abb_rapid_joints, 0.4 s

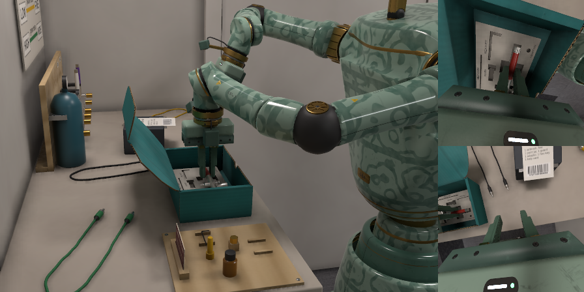R joints 120 54 -97 129 105 -98 106, 512 -207 145, 43 1 -91, 0 -100 -1, 40. L joints 91 7 -76 75 115 -121 17, 568 3 44, 0 0 -100, -100 0 0, 11. Torso joints 193. Base. Camera 786 1007 483, -22 -91 -34, -97 23 2
T_ROB_R: MoveAbsJ [119.7,54.2,-97.0,128.8,104.9,-97.7,106.0], vmax, fine, tool0;
T_ROB_R: g_MoveTo 39.7;
T_ROB_L: MoveAbsJ [91.4,6.9,-75.9,74.6,114.9,-121.0,16.5], vmax, fine, tool0;
T_ROB_L: g_MoveTo 11.3;
Set_torso [193.2];
Set_base [0.0,0.0,0.0];

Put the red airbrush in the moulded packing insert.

T_ROB_L: MoveAbsJ [90.3,6.9,-76.0,74.5,113.3,-120.1,15.8], vmax, fine, tool0;
T_ROB_L: g_MoveTo 0.0;
Set_base [0.0,-0.1,0.0];
